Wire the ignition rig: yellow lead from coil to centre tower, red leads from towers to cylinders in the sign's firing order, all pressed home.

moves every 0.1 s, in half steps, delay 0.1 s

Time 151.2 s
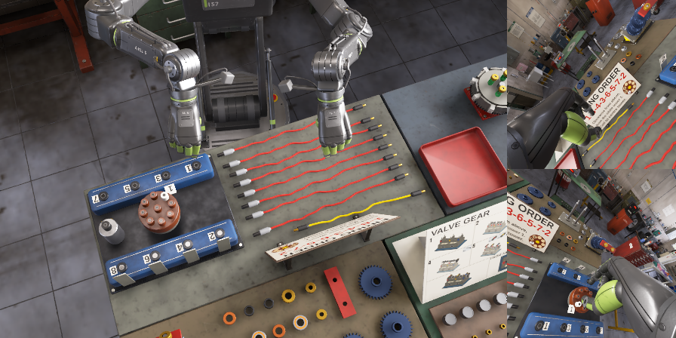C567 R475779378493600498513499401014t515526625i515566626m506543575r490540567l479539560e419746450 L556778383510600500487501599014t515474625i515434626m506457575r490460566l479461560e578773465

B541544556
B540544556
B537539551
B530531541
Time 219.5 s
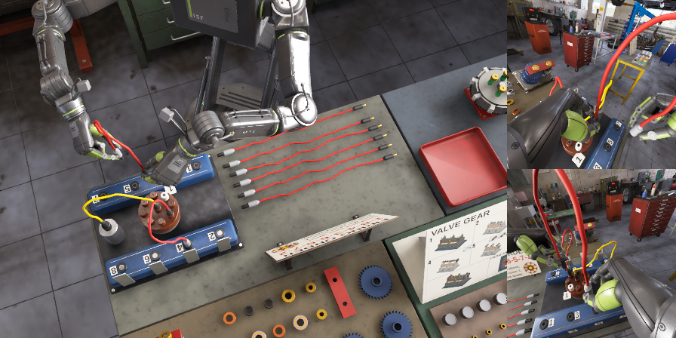C567 R415804386568573492486502401004t515534624i516560626m507545562r490543555l478542551e361783486 L438795371434572519527499596001t516465624i516441626m507455563r490457556l478458551e538797418

R502604499 L502572499i500511496
R503600497 L498580490499500498500
R505580491 L490572476
R507556486 L480556454
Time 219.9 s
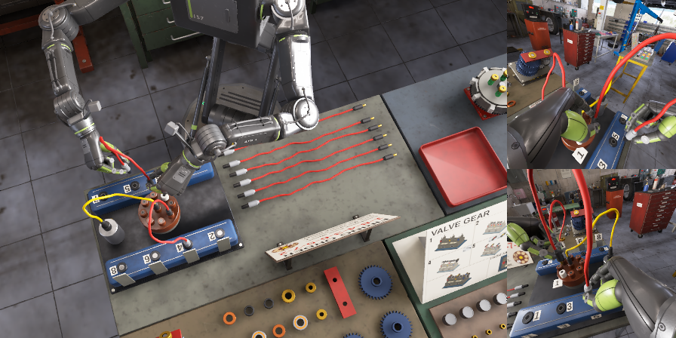C567 R415827386568572492486502401004t515533625i516559626m507545562r490543555l478542551e362794487 L438811370434572519527499596002t515465624i516441626m507455563r490457556l478458551e539807421

R509530481 L472530436
R510512483t501513496 L475516441t501487496i503514495
R507506486t501512496 L482510453500498500500t501484495i503516494
R502502490 L490504467t501481494i503518493l500500501
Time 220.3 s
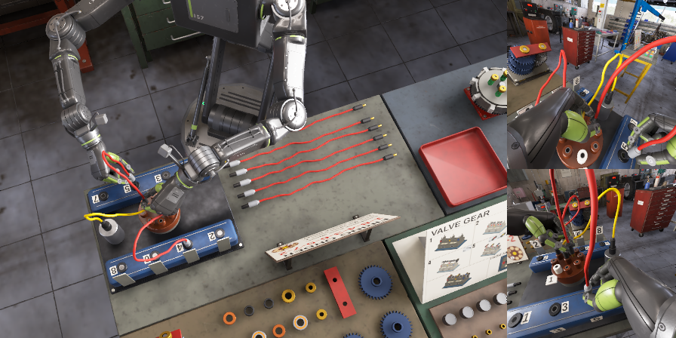C567 R417836383569572492486502401004t515533625i516559626m507545562r490543555l478542551e366798484 L433820359434572519527499596003t515466624i516442626m507455563r490457555l478459550e530807420

Lt502479493i503520492l499499503
Lt503477491i504521491
L497502482t503475490i504523490
hold
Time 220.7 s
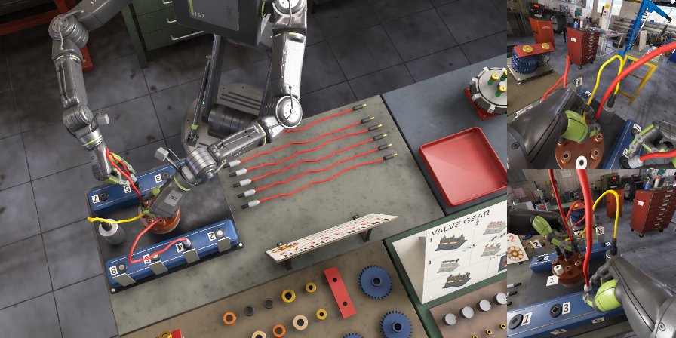C567 R418836382568573492486502401004t515533624i516560626m507545562r490543555l478542551e367799482 L432820357433572516523499597002t514466625i516443625m507455563r490457555l477459547e527806420

hold
R497504493
R495506489
R496506486
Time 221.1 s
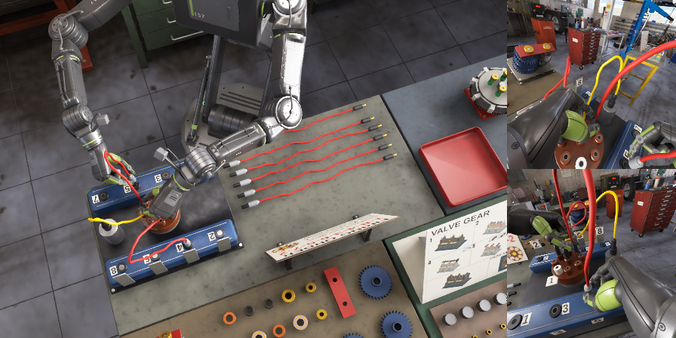C567 R417836382568573492486502401004t515533624i516560626m507545562r490543555l478542551e367799482 L432820357433572516522499598002t514466625i516443626m507455563r490457555l477459547e527806420

hold
hold
hold
hold
L491500480
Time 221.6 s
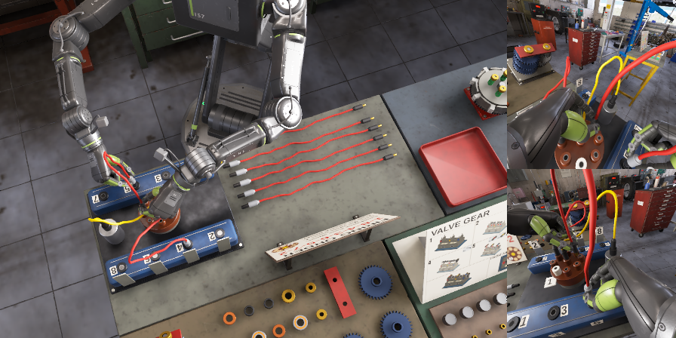C567 R417836381568573492486502401004t515533624i516560626m507545562r490543555l478542551e367799481 L432820357433572515522499598002t514466624i516443626m507455563r490457555l477459547e527806420

L486500473
L488502477
L493510488
R499500498
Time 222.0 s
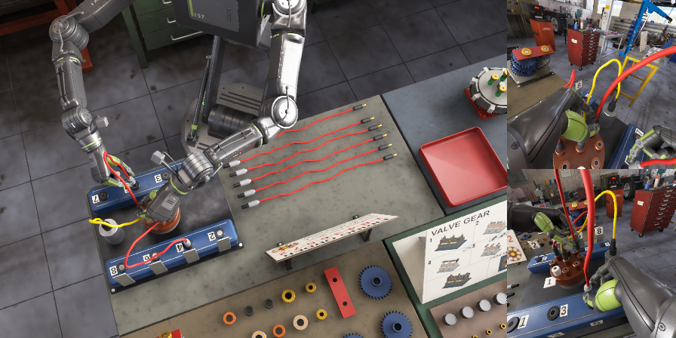C567 R417836381568573492486502401004t515533624i516559626m507545562r490543555l478542551e367799482 L430820354433573516523500597002t514466624i516443626m507455563r490457555l477459549e524804420

L503502503
Ll501500501
hold
hold
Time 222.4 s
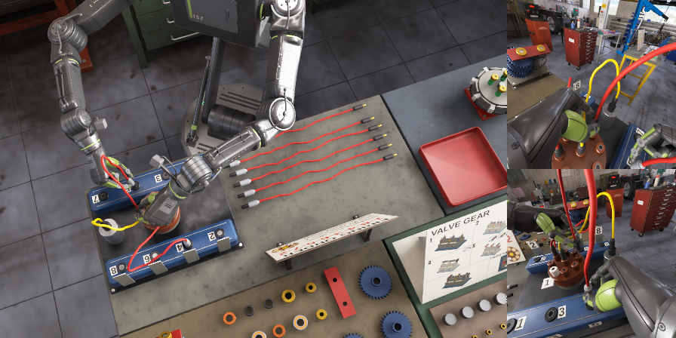C567 R416837380568572492486502401004t515533624i516560626m507545562r490543555l478542551e367799482 L429820353434573518526500597002t514466624i516443626m507455563r490457555l477458551e523804420

hold
hold
L505498511508500499500
L507496517511500495500
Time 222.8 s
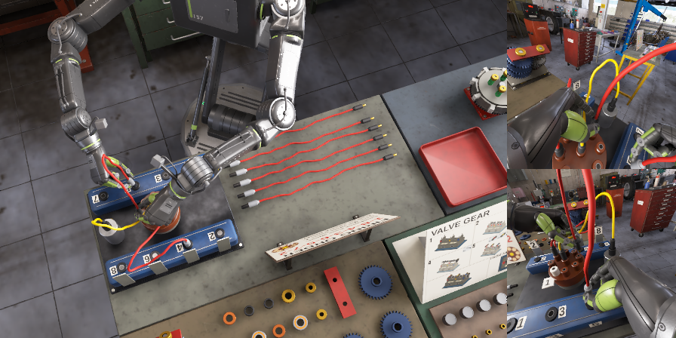C567 R417837380568572492486502401004t515533624i516559626m507545562r490543555l478542551e367799482 L429820353434573518527500596002t514466624i516443626m507455563r490457556l478458551e523804420

L506498513509500496500
L504502509504500500500
hold
hold
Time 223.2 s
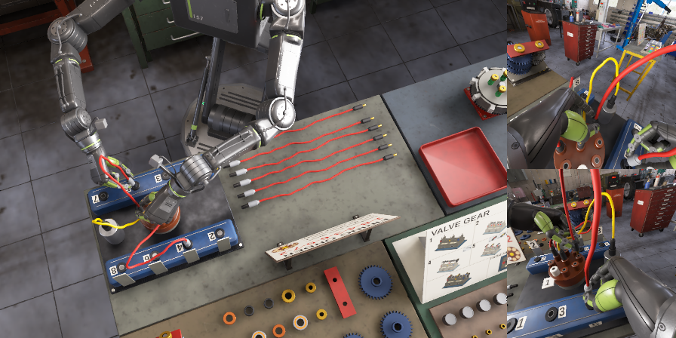C567 R417837380568572492486503401004t515533624i516560626m507545562r490543555l478542551e367799482 L430820355436574522527495596002t514466624i516442626m507455563r490457556l478458551e523803419

hold
hold
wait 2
R494504501 L502504506
R487510501 L502506506
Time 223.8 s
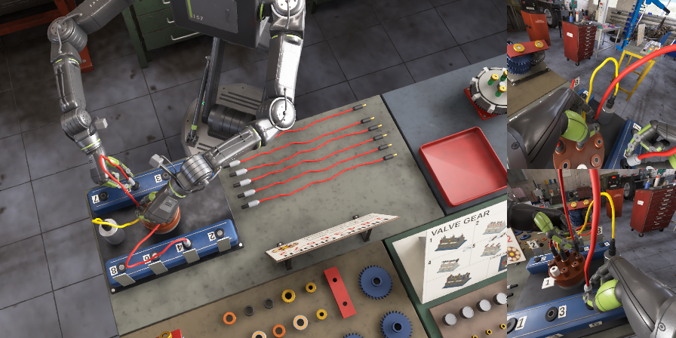C567 R417837380568572492486502401004t515533624i516560626m507545562r490543555l478542551e367799482 L430820355436573522527495596002t514466624i516442626m507455563r490457556l478458551e523803420

R492514501
R499514503
R503512501 L504504505
R503506501 L504508505
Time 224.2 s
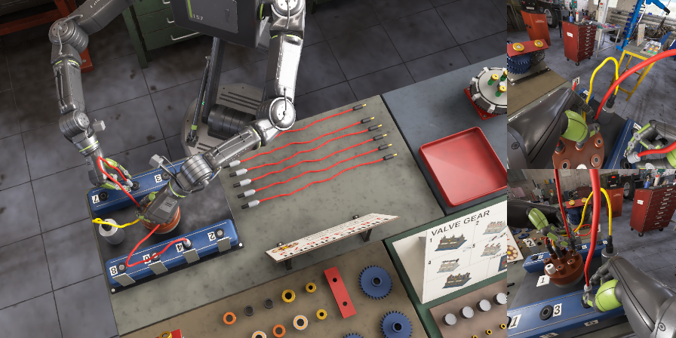C567 R414840380569572492486503401004t515533624i516560626m507545562r490543555l478542551e367801482 L430821355436573522527495596002t514466624i516442626m507455563r490457556l478458551e523803420

R503508503t500513496 L504510505
R503510503t499515495i502485495 L504510505
R501514502t500518494i503483494 L504510505
R501516502t500520493i504481493 L503510503
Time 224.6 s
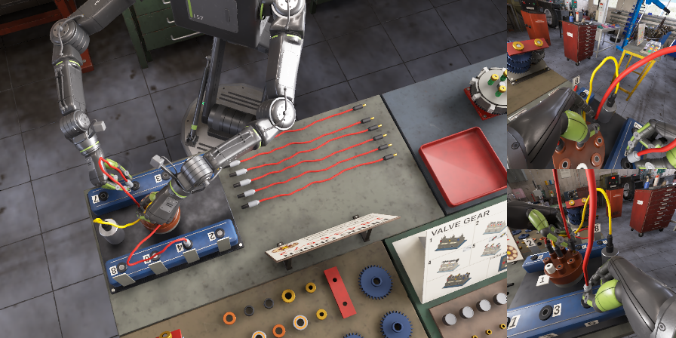C567 R415840380569572492486502401004t516533624i516559626m507545562r490543555l478542551e368801482 L430822355436573522527495596002t514466624i516442626m507455563r490457556l478458551e523804420

Rt500522492i504479492
R503512503t499524491i503477490 L502504504
hold
Rt498523491
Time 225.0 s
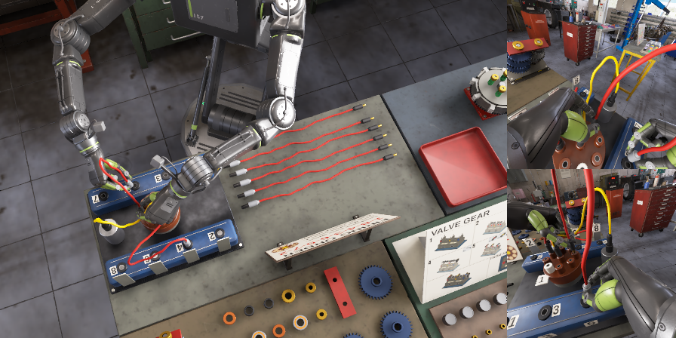C567 R414841380569572492486502401003t517534624i520559626m507545562r490543555l478542551e368802482 L430822355436573522527495596002t514465624i516442626m507455563r490457556l478458551e523804420

hold
hold
L503506503
Rt499523491 L503508503
L503512503
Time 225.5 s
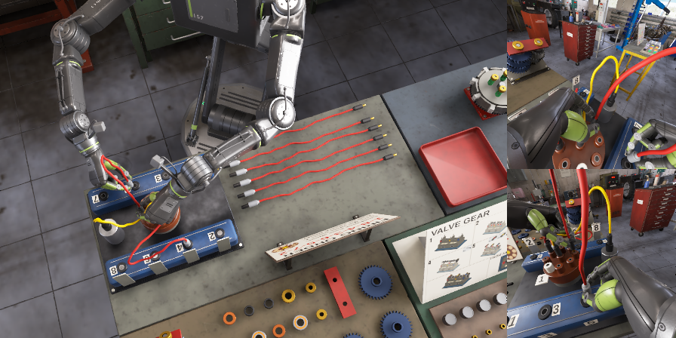C567 R414841380569572492486502401003t517534624i523559626m507545562r490543555l478542551e368802482 L430822355436573522527495596002t514465624i516442626m507455563r490457556l478458551e523804420

L503514503
Rt500523491
hold
hold
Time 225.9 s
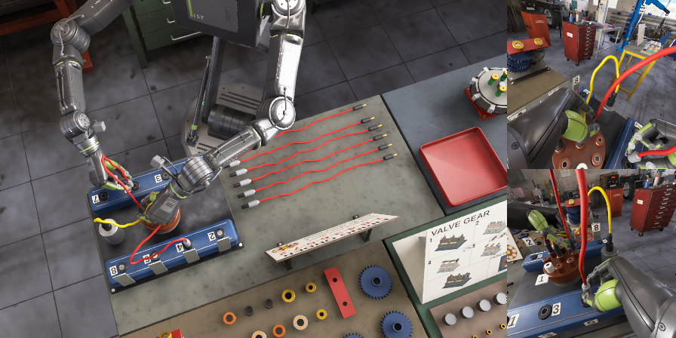C567 R414841380569572492486502401003t518534624i523559626m507545562r490543555l478542551e368802482 L430823355435573522527495596002t514465624i516442626m507455563r490457556l478458551e523805420

R501498497
R498490496
R506490504t502523491i498477489
R513492514t507516494i496483493e491490508
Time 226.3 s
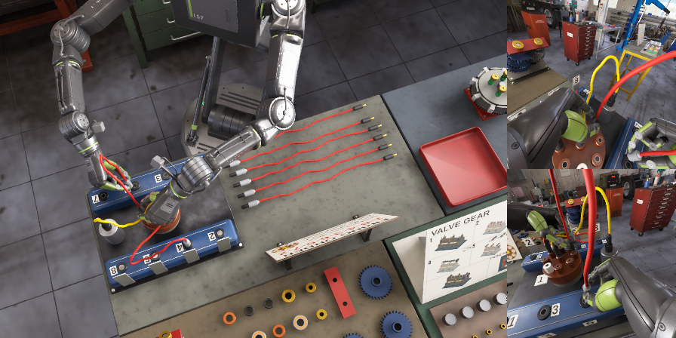C567 R414841379568573492486503401002t513535624i523558626m507545562r490543555l478542551e368801482 L430823355435573522527495596002t515466624i516442626m507455563r490457556l478458551e523805420

R510496513t509510497i497489496
R503500507i502490497
Ri501490497
Rt500512496
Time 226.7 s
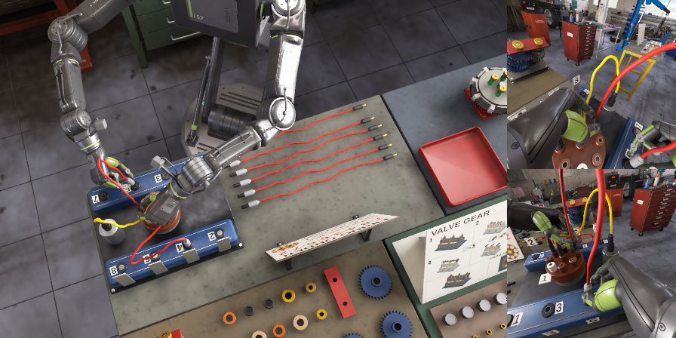C567 R415840381568573492486502401004t519533624i516559626m507545562r490543555l478542551e367800483 L430823355435573522527495596002t515466624i516442626m507455563r490457556l478458551e523805420

hold
R503498501
Rt499511497
hold
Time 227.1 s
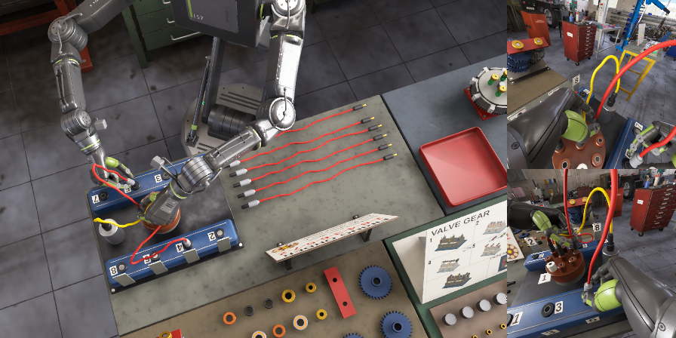C567 R415840381568572492486502401004t519534624i515560626m507545562r490543555l478542551e367800483 L430823355435573522527495596002t515465624i516442626m507455563r490457556l478458551e523805420

hold
R506496504
R508494508t499511497
hold
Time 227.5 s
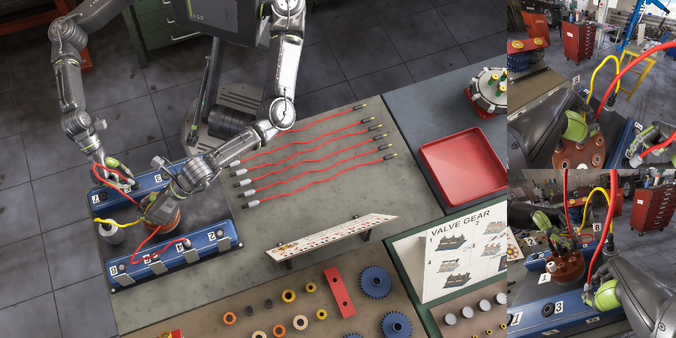C567 R415840381568572492486502401004t518534624i515560626m507545562r490543555l478542551e367800483 L430823355435573522527495596002t515466624i516442626m507455563r490457556l478458551e523805420

hold
hold
hold
Rt499511496i502488496
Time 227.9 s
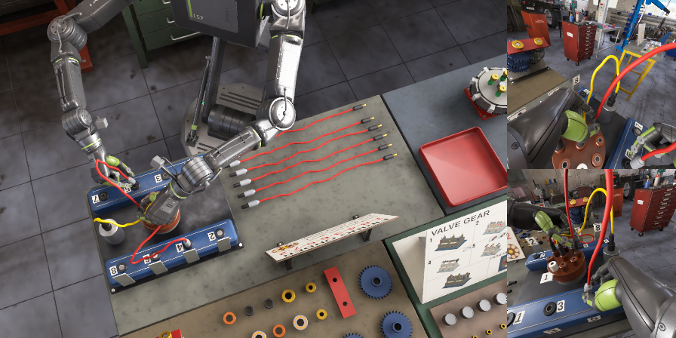C567 R416840382568572492486502401004t517534624i515560626m507545562r490543555l478542551e366800484 L430823355435573522527495596002t515466624i516442626m507455563r490457556l478458551e523805420

R503494503495502504500
R505488502488502514500
R507486501483500520500
R507490501481500521500
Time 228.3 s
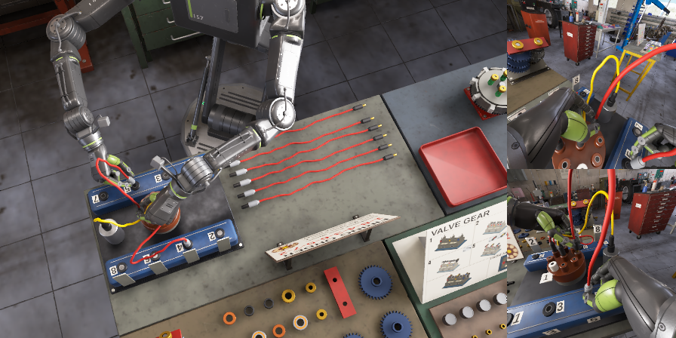C567 R416839382565575489485498401004t515533624i516560626m507545562r490543555l478542551e365799484 L430823355435573522527495596002t515465624i516442626m507455563r490457556l478458551e523805420

R508496503485500515500
R505500502
R503502501
hold
